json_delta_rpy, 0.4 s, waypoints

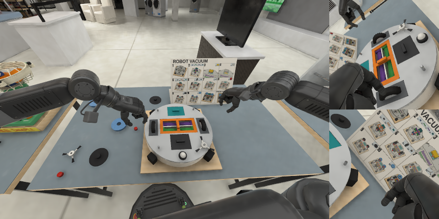R 396 -391 983, 0 0 -100, 98 17 0, 21, tips 15 22 124, 15 72 125, 6 44 74, -10 40 66, -22 39 60. L 370 38 1004, 0 0 -100, -4 100 0, 24, tips 15 -20 124, 15 -74 125, 7 -43 74, -10 -40 66, -21 -40 59. Base. Head -11 46. Camera 90 -19 1380, 65 -14 -75, -20 -98 1

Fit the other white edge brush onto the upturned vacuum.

{"right": {"position": {"x": -0.4, "y": 0.7, "z": 0.5}, "rotation": {"roll": 0.0, "pitch": -0.1, "yaw": 0.0}, "thumb": {"thumb_x": -0.1, "thumb_y": 0.1, "thumb_z": 0.0}, "index": {"index_x": -0.2, "index_y": 0.2, "index_z": 0.0}, "middle": {"middle_x": 0.0, "middle_y": -0.5, "middle_z": -0.5}, "ring": {"ring_x": 0.0, "ring_y": 0.1, "ring_z": 0.1}, "little": {"little_x": 0.7, "little_y": 0.7, "little_z": -0.8}}, "left": {"position": {"x": -0.4, "y": 0.7, "z": 0.1}, "thumb": {"thumb_x": 0.1, "thumb_y": 0.1, "thumb_z": 0.0}, "index": {"index_x": -0.1, "index_y": 0.2, "index_z": 0.0}, "middle": {"middle_x": 0.0, "middle_y": -0.1, "middle_z": 0.2}, "ring": {"ring_x": -0.1, "ring_y": -0.7, "ring_z": -0.7}, "little": {"little_x": 0.2, "little_y": 0.0, "little_z": 0.1}}, "base": {"forward": -3.3, "left": -12.8, "turn_left": 6.2}}
